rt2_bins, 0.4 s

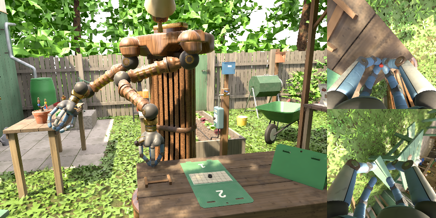R 657 -364 189, 63 -13 -77, 45 -74 50, 50, tips 0 -35 179, 35 0 179, 0 35 179, -35 0 179. L 499 208 25, 0 0 -100, 63 -78 0, 9, tips 0 14 178, 15 0 179, 0 -14 179, -13 0 179. Base. Camera 1403 843 552, -83 -51 -21, -52 86 -3

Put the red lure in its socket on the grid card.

0 128 128 128 128 128 128 190 128 128 128 128 128 128 128 128 128 128 128 128 126 149 156 128 128 128 255 128 128 128 128 128 128 128 128 128 128 128 128 128 128 128
